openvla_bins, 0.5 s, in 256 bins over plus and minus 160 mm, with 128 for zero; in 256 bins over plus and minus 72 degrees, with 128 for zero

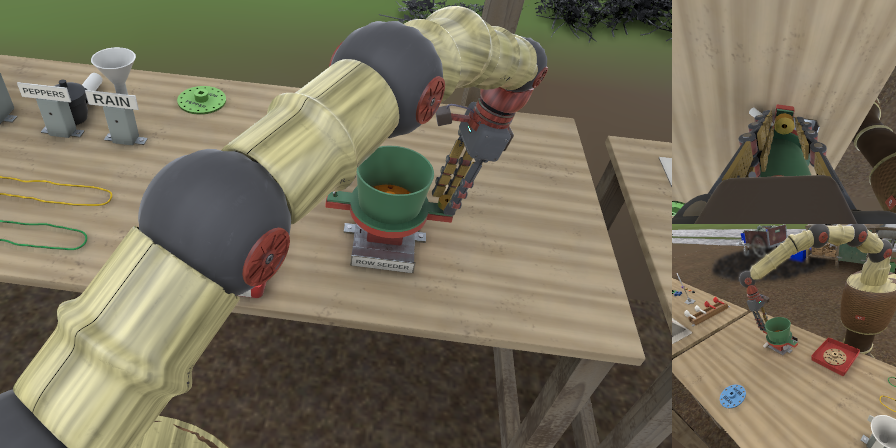R 211 -50 1073, -25 70 67, 8 70 -71, 36. Camera 829, 5 -71 -71

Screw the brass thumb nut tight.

128 128 128 128 126 127 48
